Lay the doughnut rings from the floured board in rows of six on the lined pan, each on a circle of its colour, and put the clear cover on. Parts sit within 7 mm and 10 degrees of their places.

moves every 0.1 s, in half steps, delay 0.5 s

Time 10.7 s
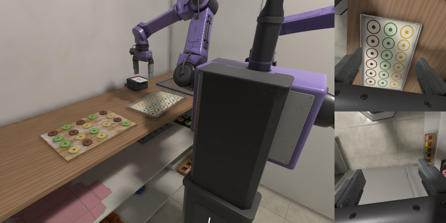C528 R603569459500600500419500559094e651499392 L469579504500600500419500559094e537494465

hold
hold
L495514489500500500460 B500500500
L494530479500500500460
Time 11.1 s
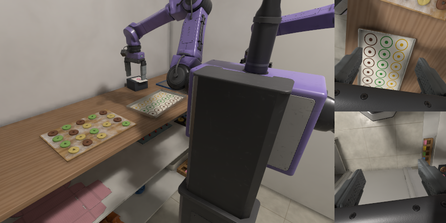C528 R598569455500600500418500557094e647499389 L463579497500600500418500557094e532494459

L489552465500500500463
L483570450
L476588436e466504517
L473600422e455506521
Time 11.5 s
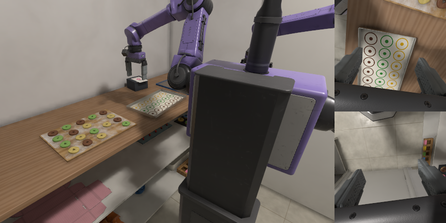C528 R598570455500600500418500557094e647499389 L463579498500600500418500557094e532494459

L471608416500498500500e442508523
L471610412e428510521
L471608412e415512519
L470606410e406514514
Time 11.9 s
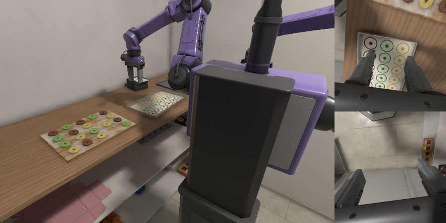C528 R599570455500600500418500557094e647499389 L462585494500600500418500557053e530494460

L471596416e408518513
L475584425e420526519
L482564442e439524517
L488544459
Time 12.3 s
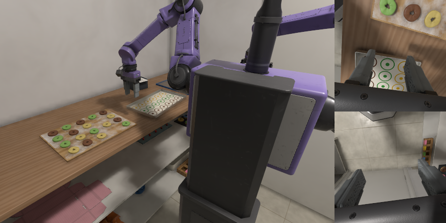C528 R598570455500600500418500557094e647499389 L457601482501600500418500557053e521495463

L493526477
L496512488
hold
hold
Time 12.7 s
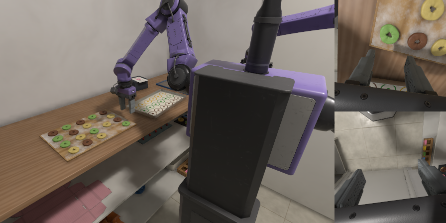C528 R598570455500600500418500557094e647500389 L453617469501600500418500557053e507498465

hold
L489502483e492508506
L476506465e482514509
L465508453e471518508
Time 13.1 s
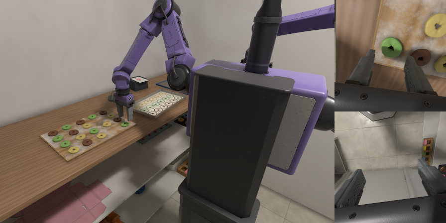C528 R598570455500600500418500557094e647499389 L451622464500600500418500557053e502500467

L463510449e467522510
L472524463e465526515
L485536479e465528515
L494542492
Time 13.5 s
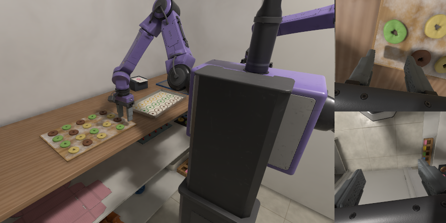C528 R598570455500600500418500557094e647499389 L451623463500600500418500557053e501500467

L499538498
L500526500
L499516498
L502510499
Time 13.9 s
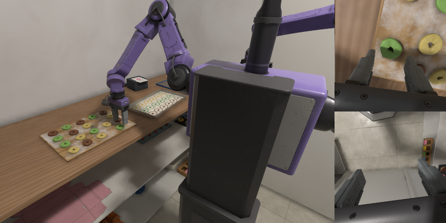C528 R598569455500600500418500557094e647500389 L446624456500600500418500557053e497504469

hold
L500502500
L500500500500500500483
hold
